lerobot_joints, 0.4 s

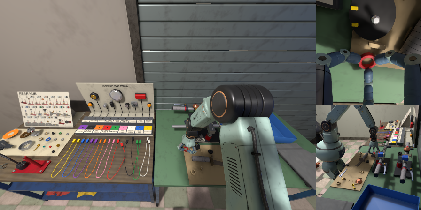R joints 1 37 111 3 30 -166, 424 -3 17, -9 3 -100, -95 30 9, 29, tips 0 -24 132, 18 11 132, -18 11 132. Torso joints 279. Base. Camera 58 207 740, 77 -2 -64, -3 -100 0
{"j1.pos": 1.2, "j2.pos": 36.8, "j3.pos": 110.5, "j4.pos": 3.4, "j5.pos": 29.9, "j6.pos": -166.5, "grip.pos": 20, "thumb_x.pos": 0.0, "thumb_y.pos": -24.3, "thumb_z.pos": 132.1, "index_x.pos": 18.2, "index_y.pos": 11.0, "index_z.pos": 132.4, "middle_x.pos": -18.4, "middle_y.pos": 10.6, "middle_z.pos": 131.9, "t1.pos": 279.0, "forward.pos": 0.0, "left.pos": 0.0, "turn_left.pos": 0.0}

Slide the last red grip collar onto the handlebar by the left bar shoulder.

{"j1.pos": 1.2, "j2.pos": 34.5, "j3.pos": 110.8, "j4.pos": 3.2, "j5.pos": 32.1, "j6.pos": -166.2, "grip.pos": 9, "thumb_x.pos": 0.0, "thumb_y.pos": -21.4, "thumb_z.pos": 130.7, "index_x.pos": 13.6, "index_y.pos": 8.1, "index_z.pos": 130.0, "middle_x.pos": -14.1, "middle_y.pos": 8.0, "middle_z.pos": 129.8, "t1.pos": 279.0, "forward.pos": 0.0, "left.pos": -0.2, "turn_left.pos": 0.0}
